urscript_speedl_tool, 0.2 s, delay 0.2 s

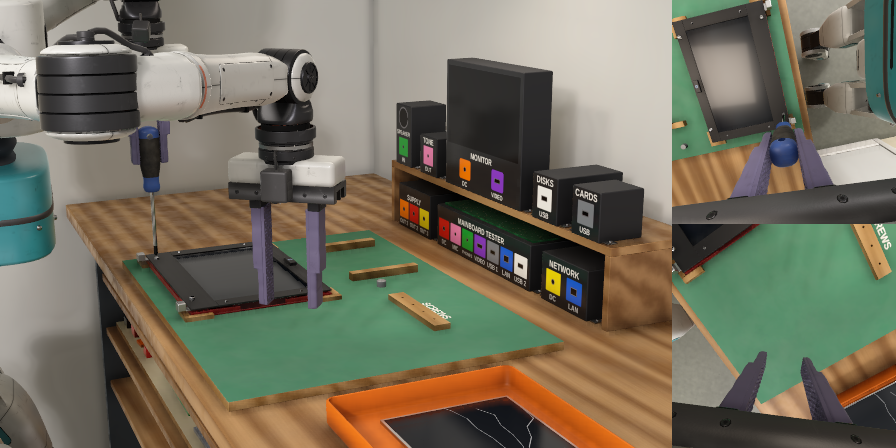R -60 391 1164, 0 100 0, 95 0 -30, 50. L -292 296 1564, 0 100 0, -95 0 -31, 31. Base. Camera 489, 0 25 97, 100 2 0

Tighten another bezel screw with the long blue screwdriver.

speedl(in_tool([0.000, 0.000, 0.000, 0.00, 0.00, 0.00]), a=5) # right
rq_move(156) # right
speedl(in_tool([0.000, 0.006, 0.002, -0.01, 0.00, -2.16]), a=5) # left
rq_move(254) # left
set_base([0.000, 0.000, 0.00])
